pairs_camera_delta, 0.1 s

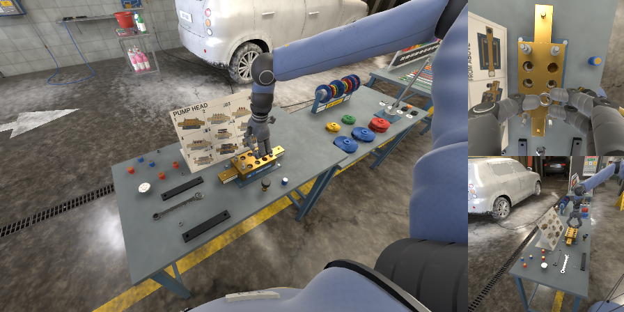R 95 -18 801, 0 69 72, 52 62 -59, 13, tips 0 -21 160, 15 15 160, -15 15 160. Base. Head -15 46. Camera 695, 0 -69 -72

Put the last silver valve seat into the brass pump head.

position x=+38 y=+4 z=+20 rotation rx=+0.1 ry=+0.4 rz=-0.3 grip=-13 thumb thumb_x=+0 thumb_y=+11 thumb_z=-6 index index_x=+0 index_y=-10 index_z=-5 middle middle_x=+0 middle_y=-9 middle_z=-5
